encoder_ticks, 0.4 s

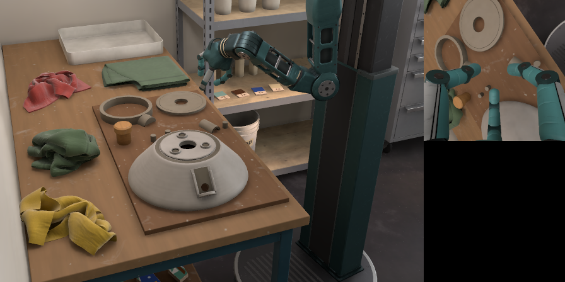R joints 21 -14 141 -55 -80 -136, 282 -240 982, 9 -49 -87, -15 85 -50, 47, tips 0 -33 152, 27 16 153, -27 16 153. Torso joints 722. Base. Camera 1088 1117 1673, -45 -74 -50, -86 52 0
2286,1894,3649,1422,1139,502,47,0,-33,152,27,16,153,-27,16,153,722,0,0,2048

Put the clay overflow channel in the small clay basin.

2286,1899,3658,1424,1132,491,48,0,-32,152,27,16,153,-28,16,153,678,0,0,2048
